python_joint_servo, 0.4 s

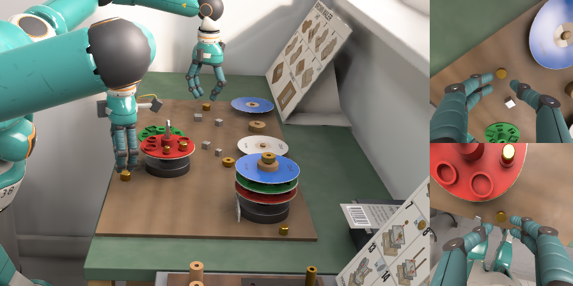R joints 138 29 -88 111 -74 74 -9, 332 85 56, 0 -1 -100, 45 -89 0, 28, tips 0 -23 146, 12 22 147, -12 22 146. L joints 91 106 -66 94 -76 83 -17, 467 508 60, 0 0 -100, 88 -48 0, 28, tips 0 23 145, 12 -22 147, -12 -22 147. Torso joints 353. Base. Camera 571 -882 567, -5 90 -43, 100 7 5
right.servo_j([2.408, 0.502, -1.538, 1.937, -1.294, 1.299, -0.149])
right.gripper.move(0.028)
right.move_thumb(0.000, -0.023, 0.146)
right.move_index(0.012, 0.022, 0.147)
right.move_middle(-0.012, 0.022, 0.146)
left.servo_j([1.583, 1.855, -1.153, 1.642, -1.327, 1.456, -0.294])
left.gripper.move(0.028)
left.move_thumb(0.000, 0.023, 0.145)
left.move_index(0.012, -0.022, 0.147)
left.move_middle(-0.012, -0.022, 0.147)
torso.move(0.353)
base.move(0.000, 0.000, 0.000)

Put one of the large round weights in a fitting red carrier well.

right.servo_j([2.369, 0.478, -1.575, 1.941, -1.352, 1.266, -0.129])
left.servo_j([1.584, 1.856, -1.153, 1.643, -1.327, 1.456, -0.294])
